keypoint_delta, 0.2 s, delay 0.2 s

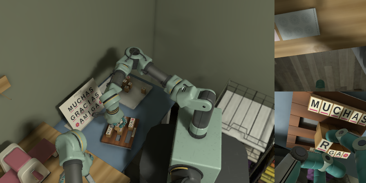R -107 1057 747, 5 99 10, 44 -11 89, 28, tips 0 27 106, 17 8 147, -18 9 147. L -203 913 410, 0 100 0, 23 0 97, 142, tips 0 82 147, 71 -41 147, -71 -41 147. Base. Camera 1161, 0 73 68, 100 0 0

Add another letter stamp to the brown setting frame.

R509504481508498511482502490t500500500i490499496m511499496 L500500500500500500500500500 B500500500
